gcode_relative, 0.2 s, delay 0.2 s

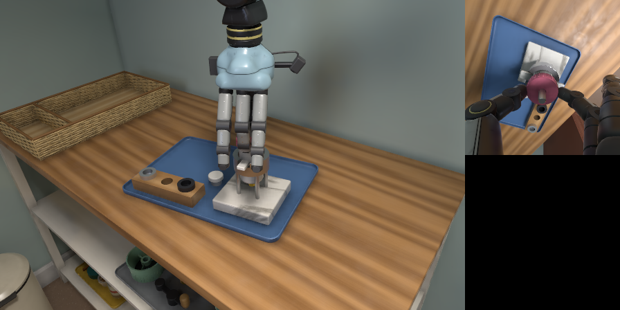R 689 -102 172, 0 0 -100, -53 85 0, 49, tips 0 -38 176, 30 108 170, 0 35 177, -30 95 176. Base. Camera 286 356 504, 60 -61 -53, -74 -67 -6

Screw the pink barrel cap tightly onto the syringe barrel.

G91 G1 X-0.6 Y-0.5 Z-0.2 A0.2 B-0.2 C-21.8 S34.0
